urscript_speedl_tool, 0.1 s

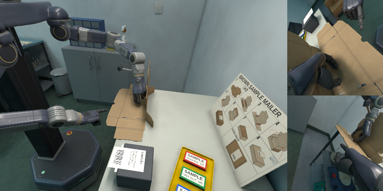R -229 575 536, 14 98 17, 62 -22 75, 0, tips 32 83 88, 27 145 95, 5 40 64, -10 38 59, -21 38 55. L -4 495 693, 14 95 26, 0 -27 96, 35, tips 15 -21 124, 24 -70 124, 6 -72 125, -10 -40 66, -21 -39 59. Base. Camera 1319, 3 56 83, 100 -6 0

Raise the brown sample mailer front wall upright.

speedl(in_tool([0.000, 0.000, 0.000, 0.00, 0.00, 0.00]), a=5) # right
rq_move(255) # right
set_thumb([0.000, 0.000, 0.000]) # right
set_index([0.000, 0.000, 0.000]) # right
set_middle([0.000, 0.000, 0.000]) # right
set_ring([0.000, 0.000, 0.000]) # right
set_little([0.000, 0.000, 0.000]) # right
speedl(in_tool([0.007, -0.019, 0.032, 0.00, 0.00, 0.00]), a=5) # left
rq_move(158) # left
set_thumb([0.000, 0.000, 0.000]) # left
set_index([-0.002, -0.011, 0.004]) # left
set_middle([0.000, 0.000, 0.000]) # left
set_ring([0.000, 0.000, 0.000]) # left
set_little([0.000, 0.000, 0.000]) # left
set_base([0.000, 0.000, 0.00])
